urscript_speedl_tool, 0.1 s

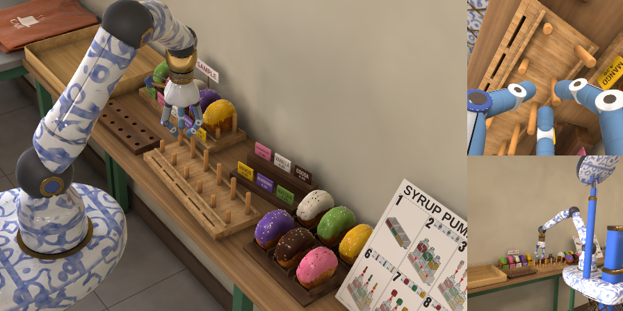R -97 1052 1471, 0 100 -1, 80 1 60, 23, tips 0 -19 146, 17 10 146, -17 10 146. Base. Camera 1170, 2 61 79, 100 -3 0

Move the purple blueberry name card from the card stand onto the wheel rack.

speedl(in_tool([-0.201, 0.100, 0.003, 0.00, 0.01, -0.19]), a=5)
rq_move(214)
set_thumb([0.000, 0.000, 0.000])
set_index([0.000, 0.000, 0.000])
set_middle([0.000, 0.000, 0.000])
set_base([0.000, 0.000, 0.00])
